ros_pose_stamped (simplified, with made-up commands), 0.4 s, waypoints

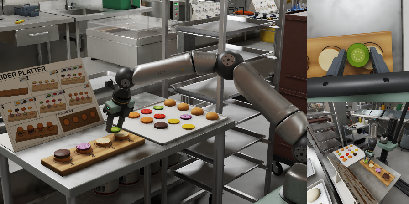R 723 218 68, 35 0 -94, 1 -100 0, 45. Camera -555 1243 725, 68 -66 -32, -69 -72 0
pose: {position: {x: 0.7234, y: 0.2183, z: 0.0683}, orientation: {x: 0.984, y: 0.005, z: 0.176, w: 0.001}}
gripper: {position: 0.0453}

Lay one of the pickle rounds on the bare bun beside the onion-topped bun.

pose: {position: {x: 0.7116, y: 0.2804, z: 0.0562}, orientation: {x: 0.984, y: 0.004, z: 0.176, w: 0.000}}
gripper: {position: 0.0449}
